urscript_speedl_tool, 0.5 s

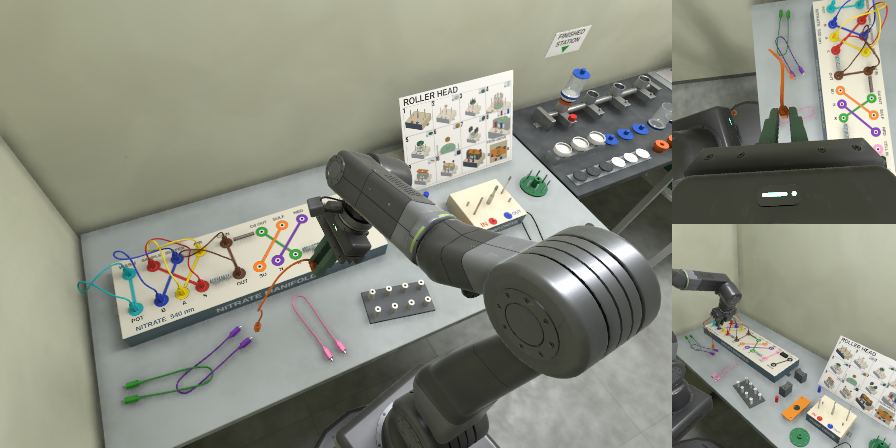R 0 692 422, -45 87 -20, -40 1 92, 14. Base. Camera 1009, 4 80 60, 100 -5 0

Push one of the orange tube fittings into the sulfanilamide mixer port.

speedl(in_tool([-0.008, 0.066, 0.131, -0.01, 0.37, -0.04]), a=5)
rq_move(255)
set_base([0.000, 0.000, 0.000])
